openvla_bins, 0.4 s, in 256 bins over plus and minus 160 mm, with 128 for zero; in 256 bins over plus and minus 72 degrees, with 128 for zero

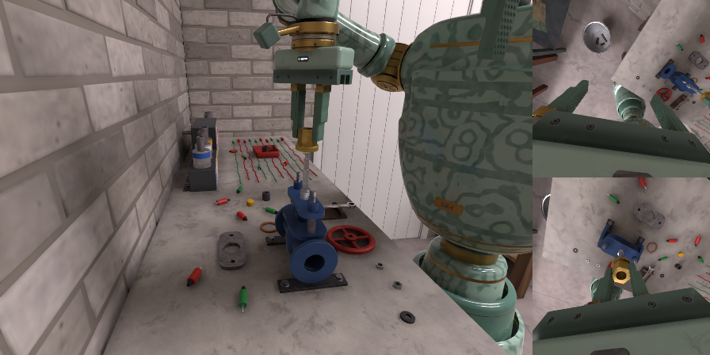R 67 -74 447, -1 94 35, -76 -23 61, 27. L 198 -81 156, 0 94 35, -48 -31 82, 110. Base. Camera 334, 0 -94 -35

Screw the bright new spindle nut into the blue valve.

129 135 130 128 128 128 37 128 128 128 128 128 128 255 128 128 128
